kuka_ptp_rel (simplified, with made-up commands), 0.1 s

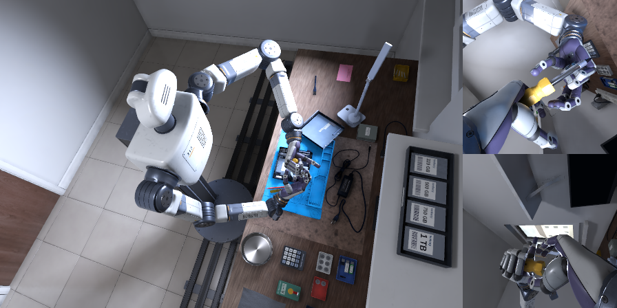R joints 9 -5 -26 64 157 -63 -25, 481 72 1059, -19 59 78, 97 22 6, 54, tips 15 12 124, 24 80 125, 6 82 125, -10 40 62, -22 40 55. L joints 69 57 -96 113 10 13 -33, 526 51 1103, 82 -56 -13, 57 81 9, 32, tips 15 13 122, 20 -34 110, 7 -35 68, -9 -33 63, -19 -31 61. Torso joints 826. Base. Camera 551 -374 2179, -28 37 -89, 94 30 -18

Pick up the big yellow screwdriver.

R: GRIP(54.8)
R: SET_ring({ring_x 0.1, ring_y -0.6, ring_z 1.9})
R: SET_little({little_x -0.4, little_y 0.2, little_z 1.2})
L: GRIP(33.3)
